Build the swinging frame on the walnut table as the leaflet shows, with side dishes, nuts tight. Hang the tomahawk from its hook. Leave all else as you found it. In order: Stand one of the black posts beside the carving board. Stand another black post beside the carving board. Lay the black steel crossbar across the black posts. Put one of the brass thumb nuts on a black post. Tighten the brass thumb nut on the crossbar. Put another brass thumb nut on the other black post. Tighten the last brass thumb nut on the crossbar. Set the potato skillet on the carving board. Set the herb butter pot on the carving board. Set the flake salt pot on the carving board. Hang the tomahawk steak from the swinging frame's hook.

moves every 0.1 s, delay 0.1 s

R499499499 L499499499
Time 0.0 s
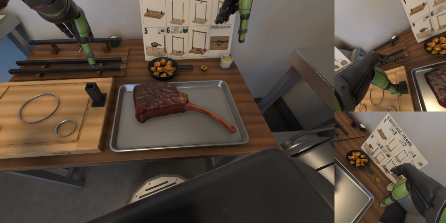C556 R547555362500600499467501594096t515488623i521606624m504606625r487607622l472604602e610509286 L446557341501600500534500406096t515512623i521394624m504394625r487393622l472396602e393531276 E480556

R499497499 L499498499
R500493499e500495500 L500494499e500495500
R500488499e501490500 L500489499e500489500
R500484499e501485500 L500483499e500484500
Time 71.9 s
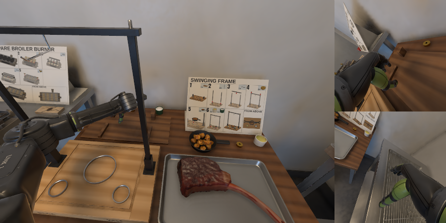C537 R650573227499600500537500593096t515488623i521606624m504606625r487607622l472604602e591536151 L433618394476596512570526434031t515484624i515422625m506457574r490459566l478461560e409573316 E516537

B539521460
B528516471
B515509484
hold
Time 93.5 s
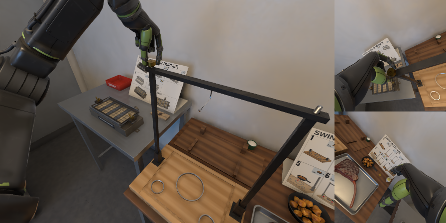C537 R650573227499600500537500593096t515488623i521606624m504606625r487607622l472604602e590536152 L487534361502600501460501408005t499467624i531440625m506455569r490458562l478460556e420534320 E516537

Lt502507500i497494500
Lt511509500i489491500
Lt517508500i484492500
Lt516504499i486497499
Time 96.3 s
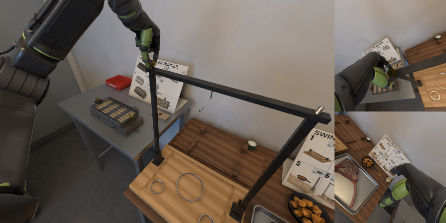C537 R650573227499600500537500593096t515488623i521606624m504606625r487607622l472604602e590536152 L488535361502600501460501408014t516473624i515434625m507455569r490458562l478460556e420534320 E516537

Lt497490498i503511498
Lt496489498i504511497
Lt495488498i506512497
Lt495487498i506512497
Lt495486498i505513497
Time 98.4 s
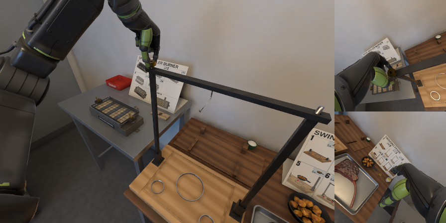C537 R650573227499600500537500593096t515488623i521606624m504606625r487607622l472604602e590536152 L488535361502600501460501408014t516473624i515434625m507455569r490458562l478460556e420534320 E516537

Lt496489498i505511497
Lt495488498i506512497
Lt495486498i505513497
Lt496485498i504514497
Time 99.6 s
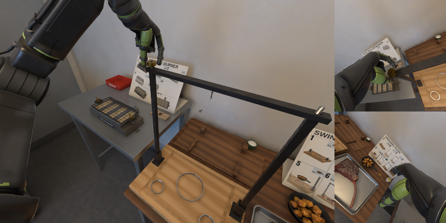C537 R650573227499600500537500593096t515488623i521606624m504606625r487607622l472604602e590536152 L487535361502600501460501408010t499470624i531437625m507455569r490458562l478460556e420534320 E516537

Lt517506500i485494500
Lt511500500i491501500
Lt505493499i498508499
Lt501488498i501513498
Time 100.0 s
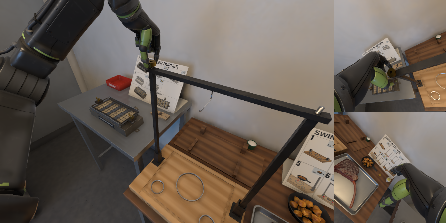C537 R650573227499600500537500593096t515488623i521606624m504606625r487607622l472604602e590536152 L487535361502600501460501408019t517476624i515431625m507455569r490458562l478460556e420534320 E516537

Lt498489498i502512498
Lt497490498
Lt496490498i502511497
Lt496489498i504511497
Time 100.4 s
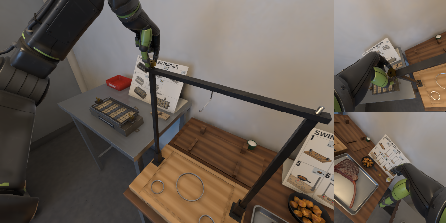C537 R650573227499600500537500593096t515488623i521606624m504606625r487607622l472604602e590536152 L487535361502600501460501408014t515473624i516434625m507455569r490458562l478460556e420534320 E516537

Lt495488498i505512497
Lt495486498i506512497
Lt495486498i504513497
Lt497485498i503514497
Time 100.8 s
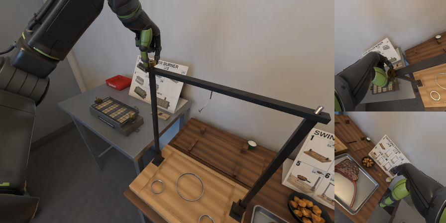C537 R650573227499600500537500593096t515488623i521606624m504606625r487607622l472604602e590536152 L487535361502600501460501408012t507472625i524436625m507455569r490458562l478460556e420534320 E516537

Lt499486498i501514497
Lt496496500i503504500
Lt496500500i504500499
Lt496502500i504498499
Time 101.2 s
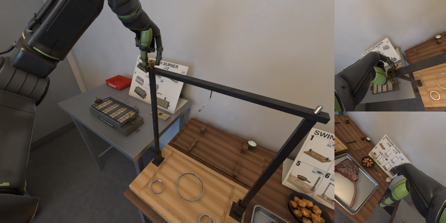C537 R650573227499600500537500593096t515488623i521606624m504606625r487607622l472604602e590536152 L488535361502600501460501408005t500468624i530440626m507455569r490458562l478460556e420534320 E516537

Lt499504500i501496500
Lt506507500i494492500
Lt514509500i487491500
Lt517507500i483493500
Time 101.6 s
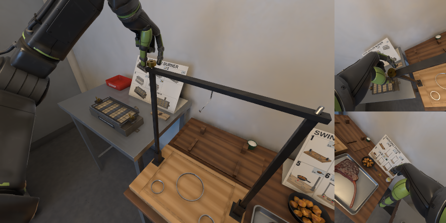C537 R650573227499600500537500593096t515488623i521606624m504606625r487607622l472604602e590536152 L487535361502600501460501408013t501473625i529434625m507455569r490458562l478460556e420534320 E516537

Lt513502499i488499500
Lt507495499i495505499
Lt502489498i500511498
Lt501488498i502513498
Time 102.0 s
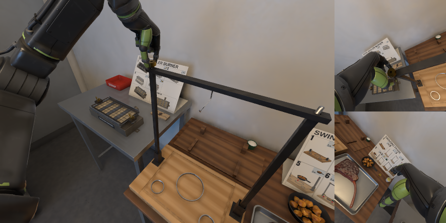C537 R650573227499600500537500593096t515488623i521606624m504606625r487607622l472604602e590536152 L487535361502600501460501408016t517474624i515432625m507455569r490458562l478460556e420534320 E516537

Lt498490498
Lt497490498
Lt496490498i504511497
Lt495489498i505512497
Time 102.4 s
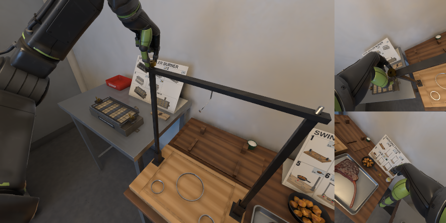C537 R650573227499600500537500593096t515488623i521606624m504606625r487607622l472604602e590536152 L487535361502600501460501408014t514473624i516434625m507455569r490458562l478460556e420534320 E516537

Lt495488498i506512497
Lt495486498i505513497
Lt497485498i504513496
Lt498485499i502514497
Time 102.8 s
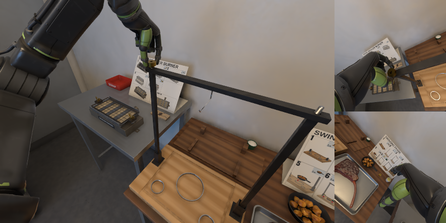C537 R650573227499600500537500593096t515488623i521606624m504606625r487607622l472604602e590536152 L487535361502600501460501408009t505470624i526437625m507455569r490458562l478460556e420534320 E516537

hold
Lt496499500i503502500
Lt496502500i504498500
Lt497504500i503497500
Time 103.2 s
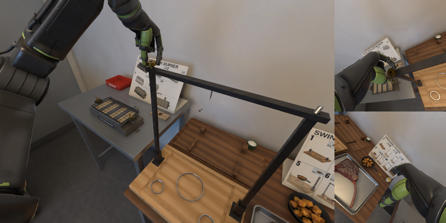C537 R650573227499600500537500593096t515488623i521606624m504606625r487607622l472604602e590536152 L487535361502600501460501408006t499468624i532440625m507455569r490458562l478460556e420534320 E516537

Lt502506500i497494500
Lt511509500i490492500
Lt517508500i484492500
Lt516504499i486496499
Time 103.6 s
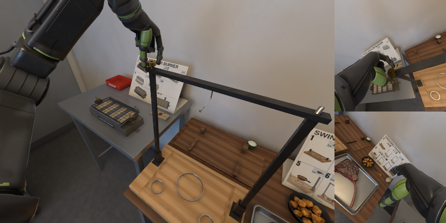C537 R650573227499600500537500593096t515488623i521606624m504606625r487607622l472604602e590536152 L487535361502600501460501408018t508476625i523431625m507455569r490458562l478460556e420534320 E516537

Lt509498499i492502499
Lt503492499i498509499
Lt501488498i501513498
Lt498489498i502512498
